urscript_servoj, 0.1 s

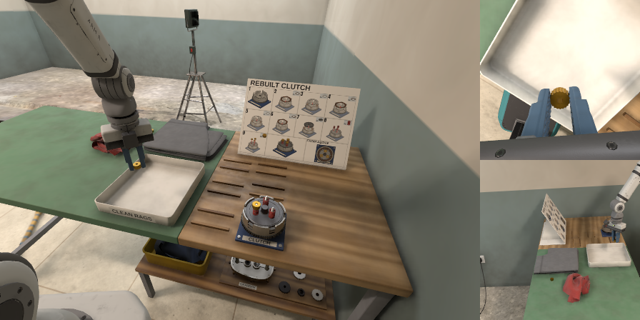R joints 0 24 121 0 35 -26, 503 -1 957, 1 0 -100, 43 -90 0, 19. Torso joints 535. Base. Camera -28 -242 1333, 82 -7 -57, -7 -100 3
servoj([0.0038, 0.4172, 2.1052, 0.0057, 0.6133, -0.4497])
rq_move(210)
set_torso([0.535])
set_base([0.000, 0.000, 0.0000])

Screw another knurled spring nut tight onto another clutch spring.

servoj([0.1194, 0.3998, 2.1363, -0.0057, 0.6041, -0.8263])
rq_move(255)
